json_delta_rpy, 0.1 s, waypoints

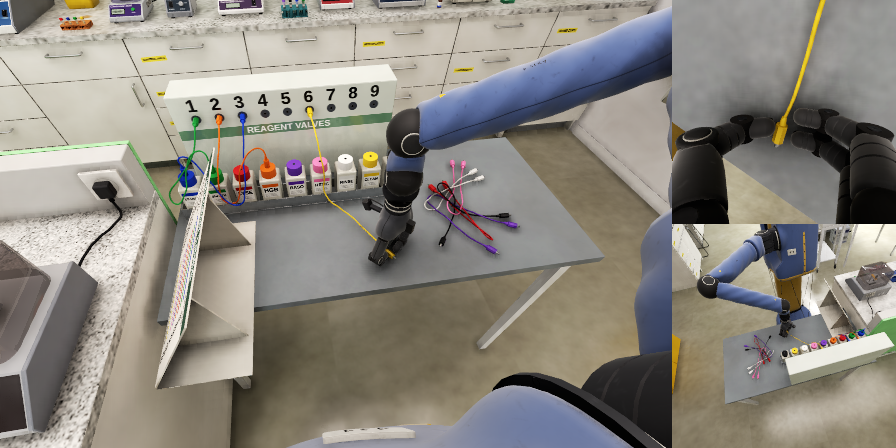R 570 -280 802, -1 0 -100, 61 -79 0, 19, tips 0 -22 159, 15 20 160, -15 19 160. Base. Camera 130 -26 1507, 62 -16 -77, -25 -97 0

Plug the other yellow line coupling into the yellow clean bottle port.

{"arm": {"position": {"x": 0.0, "y": -0.1, "z": -1.1}, "grip": 0.05, "thumb": {"thumb_x": 0.0, "thumb_y": 4.5, "thumb_z": 0.0}, "index": {"index_x": 0.0, "index_y": -7.5, "index_z": -0.3}, "middle": {"middle_x": 0.0, "middle_y": -7.6, "middle_z": -0.3}}}
